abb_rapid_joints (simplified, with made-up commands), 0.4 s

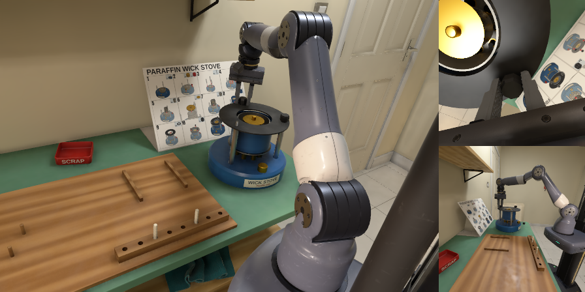R joints 38 50 48 0 83 -157, 526 -359 214, 0 0 -100, 87 49 0, 28. Torso joints 497. Base. Camera -44 524 650, 51 -69 -51, -77 -64 10
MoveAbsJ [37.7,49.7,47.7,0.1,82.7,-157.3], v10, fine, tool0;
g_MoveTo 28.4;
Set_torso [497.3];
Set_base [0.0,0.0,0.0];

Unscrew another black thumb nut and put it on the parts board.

MoveAbsJ [37.9,49.7,47.7,0.2,82.3,-161.4], v10, fine, tool0;
g_MoveTo 40.4;
Set_base [0.1,0.0,0.0];
